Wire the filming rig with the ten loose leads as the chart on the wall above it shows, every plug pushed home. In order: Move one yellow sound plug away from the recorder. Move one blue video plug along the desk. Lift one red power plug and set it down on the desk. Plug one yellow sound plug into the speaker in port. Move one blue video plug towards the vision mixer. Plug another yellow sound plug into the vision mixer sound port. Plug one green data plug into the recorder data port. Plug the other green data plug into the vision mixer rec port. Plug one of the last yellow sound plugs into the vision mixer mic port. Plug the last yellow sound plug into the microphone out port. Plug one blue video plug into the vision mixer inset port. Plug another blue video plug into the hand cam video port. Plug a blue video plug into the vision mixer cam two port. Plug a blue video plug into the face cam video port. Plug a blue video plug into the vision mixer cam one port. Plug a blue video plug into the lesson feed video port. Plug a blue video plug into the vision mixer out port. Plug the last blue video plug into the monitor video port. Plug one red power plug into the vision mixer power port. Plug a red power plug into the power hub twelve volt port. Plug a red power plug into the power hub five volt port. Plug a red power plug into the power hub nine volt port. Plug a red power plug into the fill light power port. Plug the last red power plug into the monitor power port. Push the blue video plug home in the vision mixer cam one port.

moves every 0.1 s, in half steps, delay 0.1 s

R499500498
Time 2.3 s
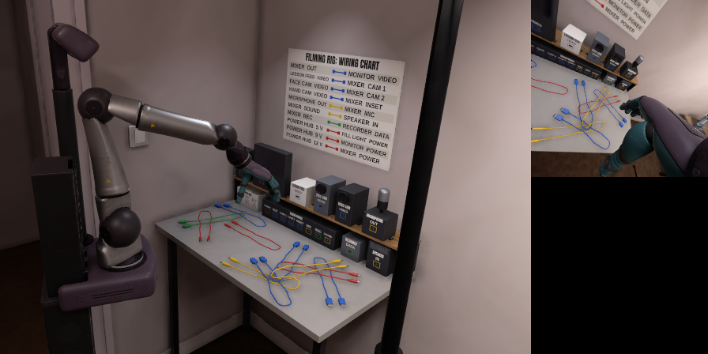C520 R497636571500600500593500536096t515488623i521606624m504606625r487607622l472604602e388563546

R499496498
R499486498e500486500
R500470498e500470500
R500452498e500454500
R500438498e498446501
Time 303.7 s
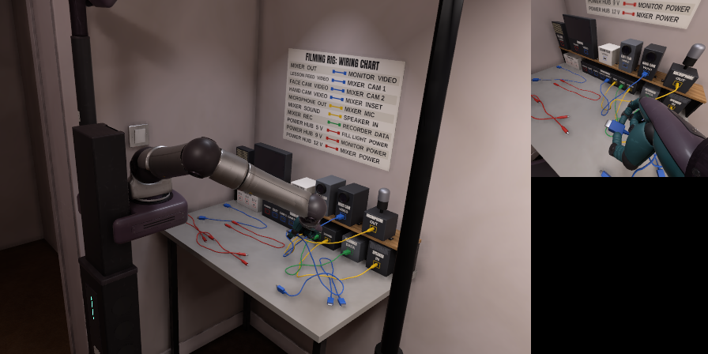C520 R530666573459587529559500581006t519532607i518562609m506544563r490541558l480538554e461586513

R561318494500542500500
R544314496500540500500
R527310498500538500500
R512316501500534500500
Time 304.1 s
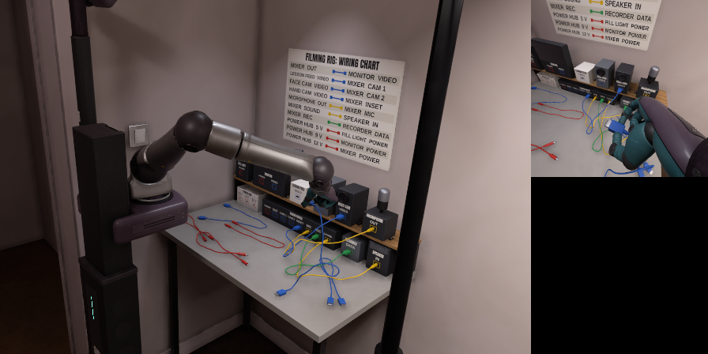C520 R540637572467587537576501565006t519532607i518562609m506544563r490541558l480538554e456571518

R504330501500530500500
R498364501502524500500
R498402501502518500500e466458523
R498442501
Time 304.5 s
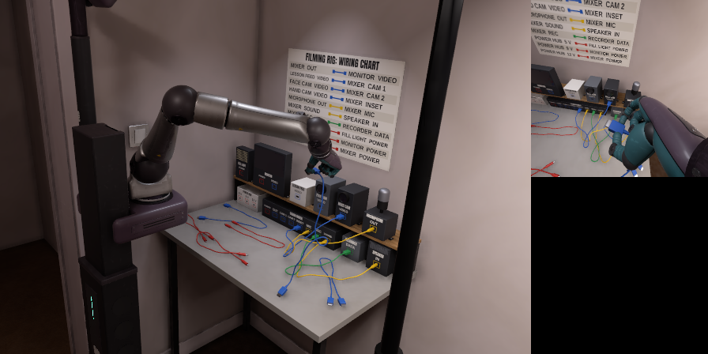C520 R542612572473587542585501553006t519532607i518562609m506544563r490541558l480538554e448556525

R498470501
R498488501500502500500
hold
R498498501
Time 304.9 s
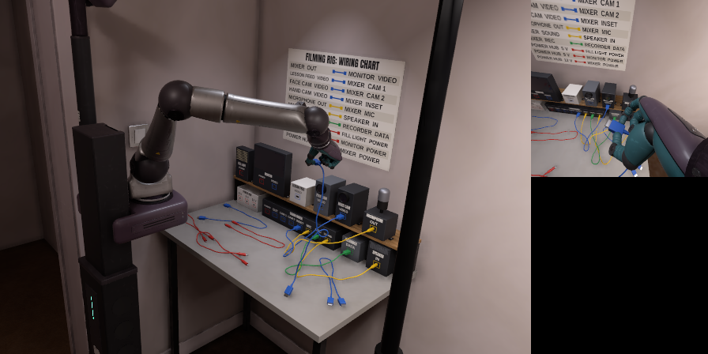C520 R542607572474586543587501550006t519532607i518562609m506544563r490541558l480538554e445553527

hold
hold
hold
hold
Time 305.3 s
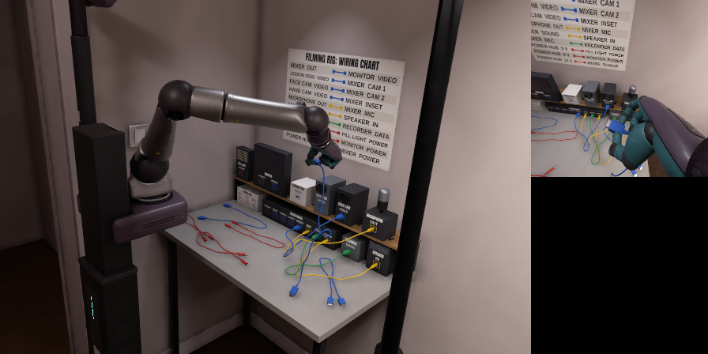C520 R542607572475586543587501550006t519532607i518562609m506544563r490541558l480538554e445553527

hold
hold
hold
hold
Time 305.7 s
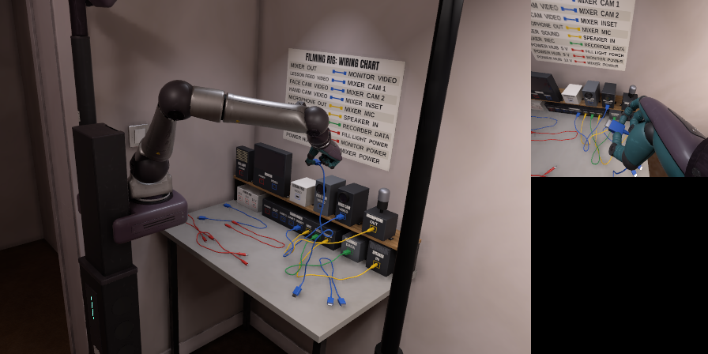C520 R542607572475586543587501550006t519532607i518562609m506544563r490541558l480538554e445553527

hold
hold
hold
hold
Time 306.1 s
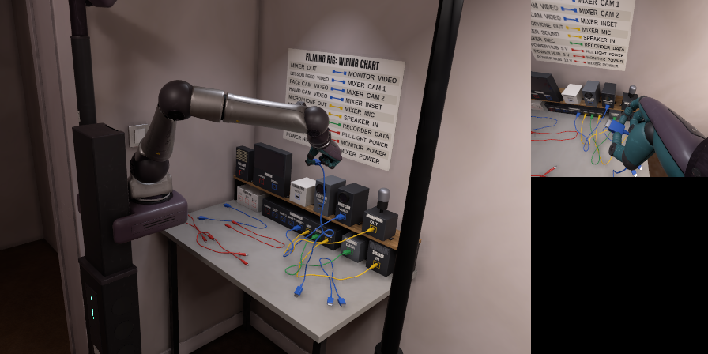C520 R542607572475586543587501550006t519532607i518562609m506544563r490541558l480538554e445553527

hold
hold
hold
hold
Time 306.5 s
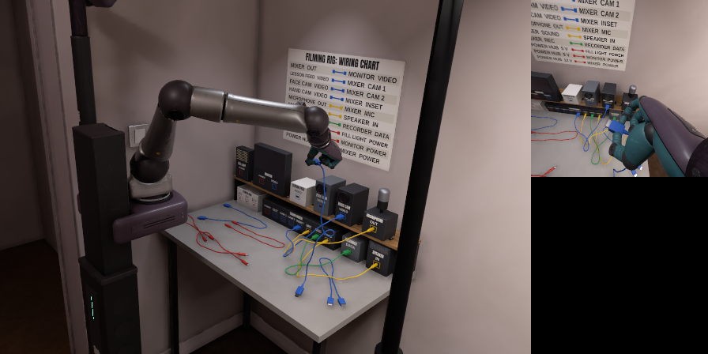C520 R542607572475586543587501550006t519532607i518562609m506544563r490541558l480538554e445553527

hold
hold
hold
hold
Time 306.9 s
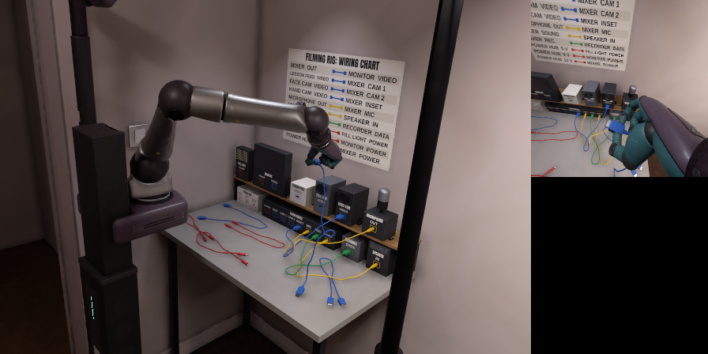C520 R542607572475586543587501550006t519532607i518562609m506544563r490541558l480538554e445553527

hold
hold
hold
hold
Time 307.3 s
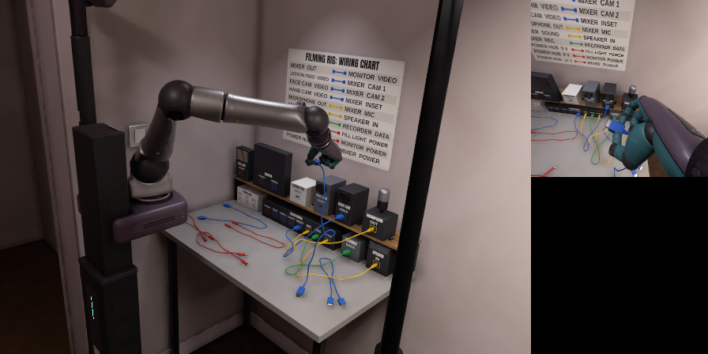C520 R542607572475586543587501550006t519532607i518562609m506544563r490541558l480538554e445553527

hold
hold
R494482501496504501500
R490462500493508503500
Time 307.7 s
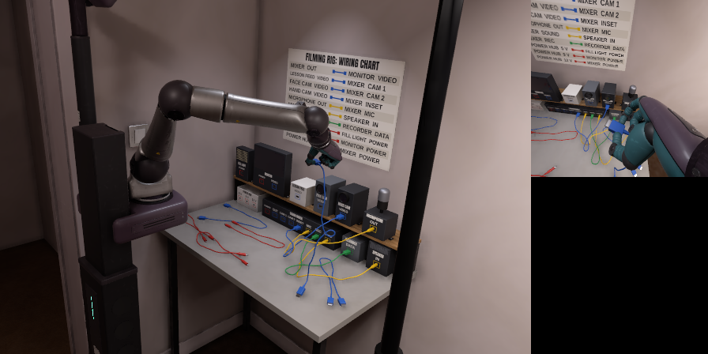C520 R542607572475586543587501550006t519532607i518562609m506544563r490541558l480538554e445553527

R482434500486514505500
R476414498484518507500
R476408498482520508500
R476412498484518508500
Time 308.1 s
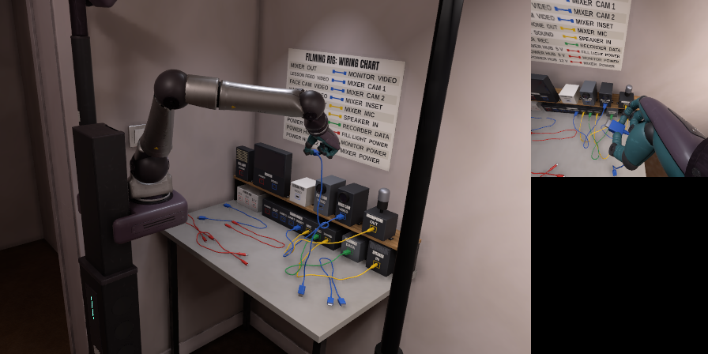C520 R540598572475588540590506543006t519532607i518562609m506544563r490541558l480538554e441548532

R480426499486516509500
R484438500488512507500
R486446499490512508500
R488450499492510506500
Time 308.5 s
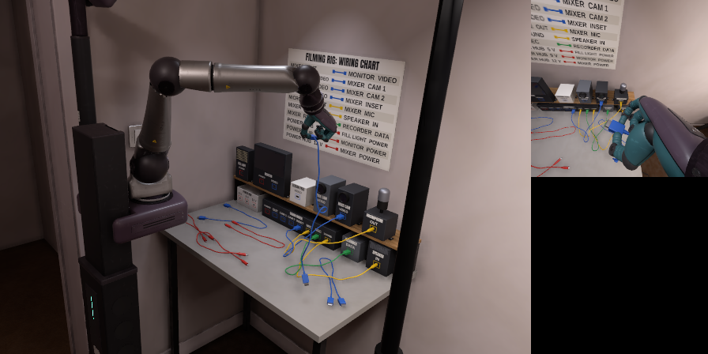C520 R537586571475590535593513534006t519532607i518562609m506544563r490541558l480538554e437541540

R488452499492510506500
R486452499492510506500
R486452499492510506500
R486452499492512508500
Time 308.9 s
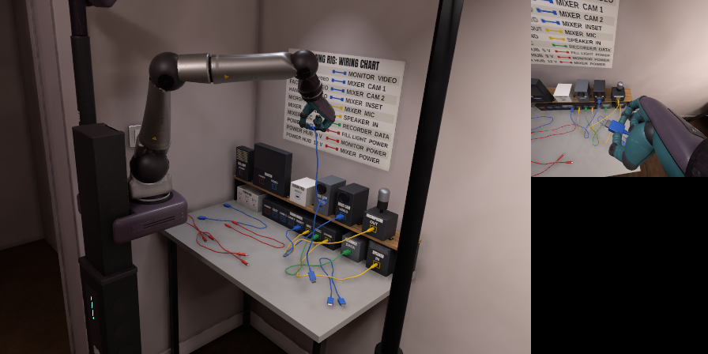C520 R535579571473591533594518529006t519532607i518562609m506544563r490541558l480538554e436538544

R485452503492514508500
R483452510489516510500e494490525
R479448518489522510500
R475444527487528513500
